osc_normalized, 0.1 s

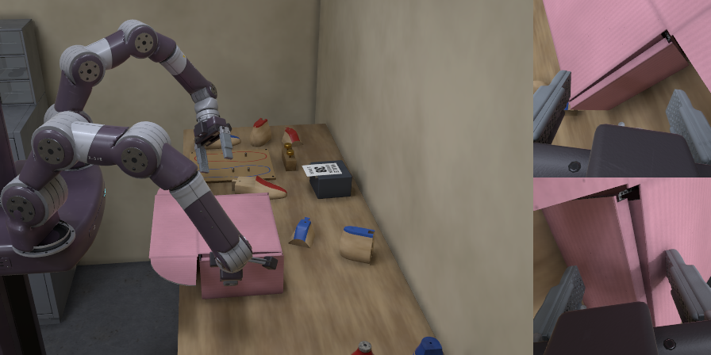R 459 -146 103, -2 74 -67, 2 67 74, 80. L 444 216 194, 11 -75 -65, -65 44 -62, 94. Base. Camera 421 -1293 949, 10 88 -47, 99 -11 0

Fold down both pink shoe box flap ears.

[0.000, 0.000, 0.000, 0.000, 0.000, 0.000, -0.70, -0.011, 0.010, 0.017, -0.017, 0.071, 0.085, -1.00, 0.000, 0.000, 0.000]
